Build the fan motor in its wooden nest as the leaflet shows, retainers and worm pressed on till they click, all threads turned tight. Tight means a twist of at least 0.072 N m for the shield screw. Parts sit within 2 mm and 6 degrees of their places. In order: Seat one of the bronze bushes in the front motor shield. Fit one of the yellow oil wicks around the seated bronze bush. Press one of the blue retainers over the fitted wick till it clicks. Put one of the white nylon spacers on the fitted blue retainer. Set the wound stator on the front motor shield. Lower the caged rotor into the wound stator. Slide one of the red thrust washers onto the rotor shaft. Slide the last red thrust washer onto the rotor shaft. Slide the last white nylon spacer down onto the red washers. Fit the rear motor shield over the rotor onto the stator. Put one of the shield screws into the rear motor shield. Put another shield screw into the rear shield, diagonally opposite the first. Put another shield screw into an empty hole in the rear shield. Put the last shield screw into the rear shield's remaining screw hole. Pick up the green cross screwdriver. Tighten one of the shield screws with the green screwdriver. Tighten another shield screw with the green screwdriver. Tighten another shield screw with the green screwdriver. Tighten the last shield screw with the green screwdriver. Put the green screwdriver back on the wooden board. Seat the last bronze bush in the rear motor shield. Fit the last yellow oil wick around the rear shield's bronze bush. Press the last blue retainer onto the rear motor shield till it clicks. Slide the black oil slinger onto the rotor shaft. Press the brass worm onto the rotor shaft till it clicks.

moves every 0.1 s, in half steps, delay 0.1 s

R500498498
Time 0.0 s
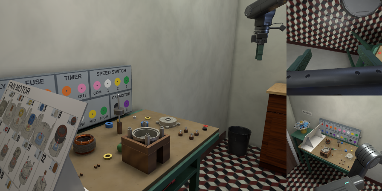C514 R651518518500600500457500410110e655424433

B502503500
B506511500
R497500495 B513522500
B520532500
B525541500
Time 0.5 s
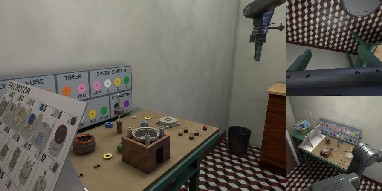C514 R646518514500600500457500410110e651424429

B529548500
B532553499
B533556499
B533556500
B532554500
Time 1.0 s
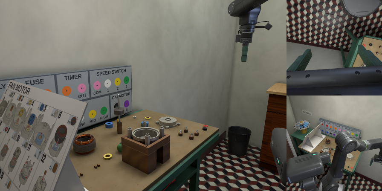C514 R619518496500600500457500410110e626424413

B530549500
B526543499
B521535500
B515525500
B509514500
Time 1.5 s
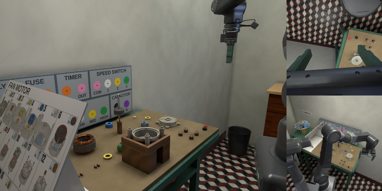C514 R596518481500600500457500410110e601424397

hold
hold
hold
hold
hold
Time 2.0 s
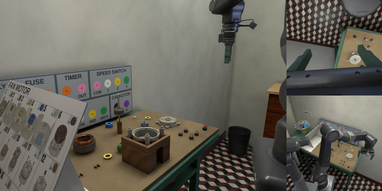C514 R594518480500600500457500410110e598424395

R498498498
hold
hold
R485502490500496500460
R466506481500492500460
R441510470500486500460
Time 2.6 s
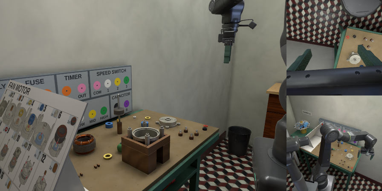C514 R593518480500600500458500409110e598424394

R422516461500480500500
R409518456500476500500
R403520453500474500460
R401520453500474502464
R401520453500476502500
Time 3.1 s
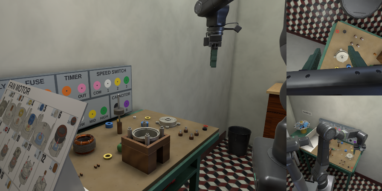C514 R572522470501600500476500403053e594423390

R403520455500476502500
R403520453500474500500
R401520453500474500500
R401520453500474502500
R403520455500476502500
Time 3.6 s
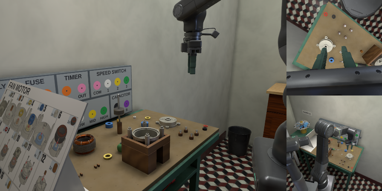C514 R546528458501600500499500400034e586424388

R403520455500476502500
R403522453500474502500
R405520453500474500500
R409518458500476500500
R418516461500480502500
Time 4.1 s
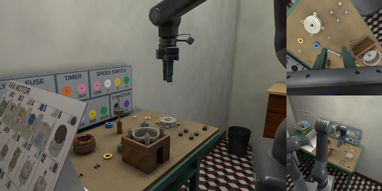C514 R520534445501600500522500402034e574426389

R439512470500484502500
R462508481500490502500
R483504492
hold
hold
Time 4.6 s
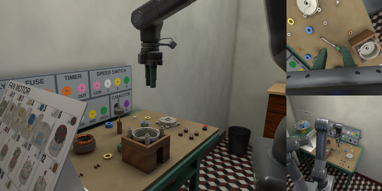C514 R505537439500600500534500406034e566429388

hold
R502498498
hold
R504496499
R504496499
hold
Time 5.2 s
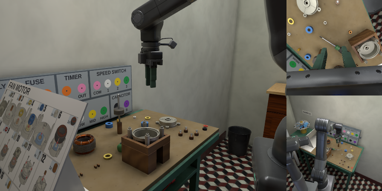C514 R506537439500600500534500406034e566429388

hold
R504512488498494502500
R505530476495488505500
R509550463495480509500
R510564455492474513500
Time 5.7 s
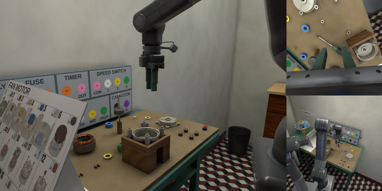C514 R506541436497600498540499408034e566429388

R511574447490470517500
R511578445490470517500
R511580449490470517500
R510580457490472517500
R508578469494482511500
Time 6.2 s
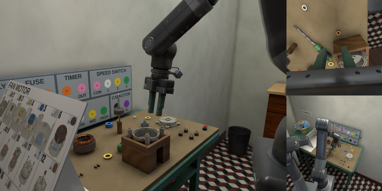C514 R509562422485598487563499422034e562431390

R507576479497492504500
R504560486
R503540494
R502518498
hold
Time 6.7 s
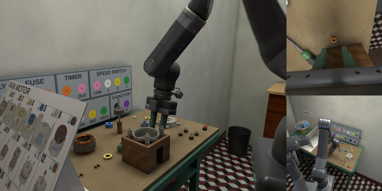C514 R510578418483597484568500426034e551438395

hold
R502508500
R504520501
R504530501
R504534501500500502500
R502530500
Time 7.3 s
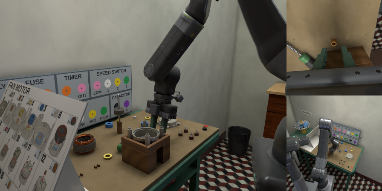C514 R510582419483597484567500426034e547441397

R502522500
R502510498
hold
hold
R502498498500500500466
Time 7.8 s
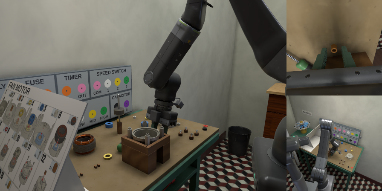C514 R510587419482597484567500426034e544444400

hold
hold
hold
R500500500
hold
hold
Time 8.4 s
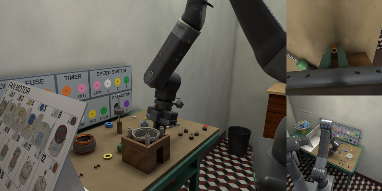C514 R510587419482597484567500426015e544444400

hold
R502482498
R502462498
R502434498
R502412498
R500398498
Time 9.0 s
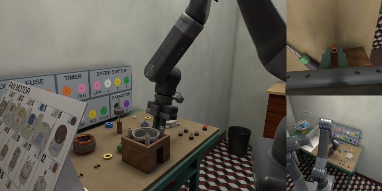C514 R510579419482597484567500426015e550440396

R499396494
R494414485
R489436476
R481466461
R473488446500500500500
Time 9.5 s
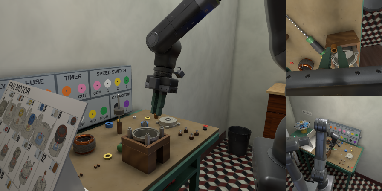C514 R509556416482597484567500426015e566429386

R467500431
R464500425
R472504440
R483508463
R494508483
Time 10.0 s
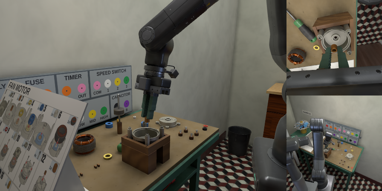C514 R500555399483597484567500426015e565428379

hold
hold
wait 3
R502500502
hold
hold
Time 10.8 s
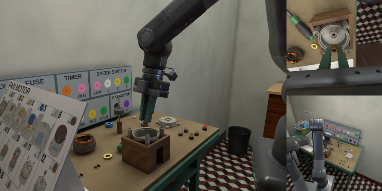C514 R499556397482597484567500426015e563429378

hold
R502510500
R502526500
R502542500
R502548500502500500500
